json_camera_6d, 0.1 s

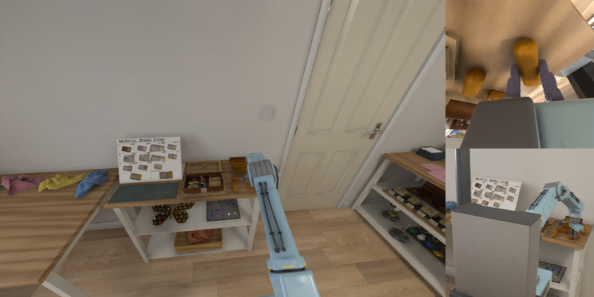R 193 231 992, 0 85 52, 77 34 -55, 27. Base. Camera 1535, 0 -85 -52
{"arm": {"position": [0.193, 0.231, 0.992], "rotation": [0.644, -0.398, 0.653, 0.765, 0.338, -0.547], "gripper": 0.027}, "base": [0.000, 0.000, 0.000]}

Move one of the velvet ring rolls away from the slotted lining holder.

{"arm": {"position": [0.194, 0.228, 0.990], "rotation": [0.654, -0.394, 0.646, 0.757, 0.344, -0.556], "gripper": 0.018}, "base": [0.000, 0.000, 0.000]}
